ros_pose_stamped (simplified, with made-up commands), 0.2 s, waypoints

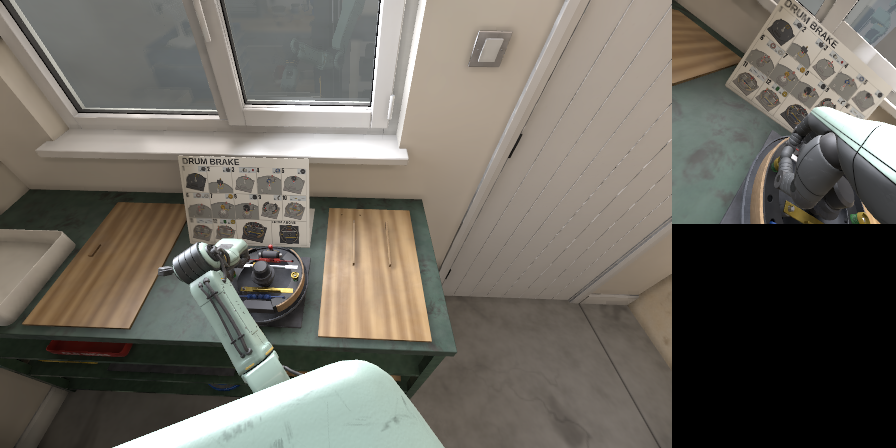R -65 609 84, -1 2 -100, 39 92 1, 0, tips 22 48 126, 26 61 128, 8 52 79, -14 50 71. Base. Head 70 48. Camera 58 69 804, 23 63 -74, 94 -34 0
pose: {position: {x: -0.0652, y: 0.6093, z: 0.0839}, orientation: {x: -0.201, y: -0.980, z: -0.008, w: 0.007}}
gripper: {position: 0.0000}
thumb: {thumb_x: 0.0218, thumb_y: 0.0484, thumb_z: 0.1264}
index: {index_x: 0.0260, index_y: 0.0613, index_z: 0.1279}
middle: {middle_x: 0.0078, middle_y: 0.0523, middle_z: 0.0787}
ring: {ring_x: -0.0136, ring_y: 0.0496, ring_z: 0.0709}
base: {forward: 0.0000, left: 0.0000, turn_left: 0.000}
head: {pan: 1.222, tilt: 0.837}

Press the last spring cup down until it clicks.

pose: {position: {x: -0.0658, y: 0.6072, z: 0.0908}, orientation: {x: -0.200, y: -0.980, z: 0.006, w: 0.001}}
thumb: {thumb_x: 0.0255, thumb_y: 0.0677, thumb_z: 0.1160}
index: {index_x: 0.0292, index_y: 0.0436, index_z: 0.1175}
middle: {middle_x: 0.0078, middle_y: 0.0546, middle_z: 0.0760}
ring: {ring_x: -0.0136, ring_y: 0.0502, ring_z: 0.0688}
base: {forward: 0.0002, left: 0.0000, turn_left: -0.001}
head: {pan: 1.217, tilt: 0.837}
